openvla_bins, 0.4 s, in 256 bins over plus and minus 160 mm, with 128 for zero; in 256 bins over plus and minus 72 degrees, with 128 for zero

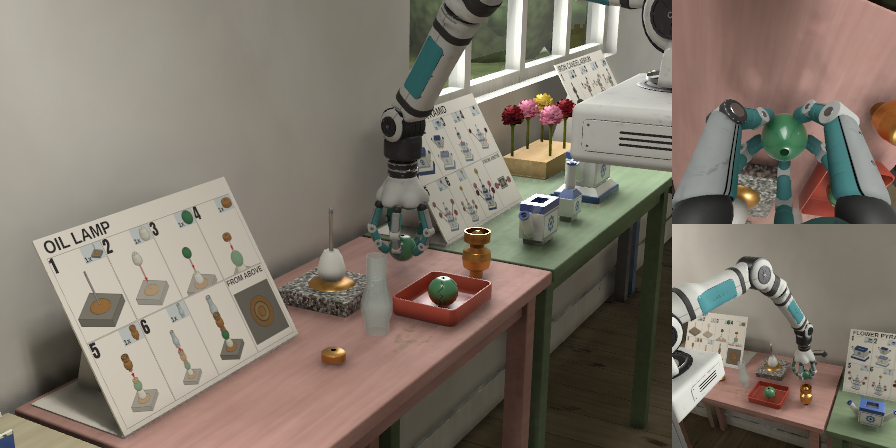R 134 45 2002, 1 96 29, 33 27 -91, 49, tips 0 -32 146, 31 -10 146, 19 27 146, -19 26 146, -31 -10 146. Camera 687, -1 -96 -29

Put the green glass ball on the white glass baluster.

99 82 84 128 119 126 54 128 128 128 128 128 128 128 128 128 128 128 128 128 128 128
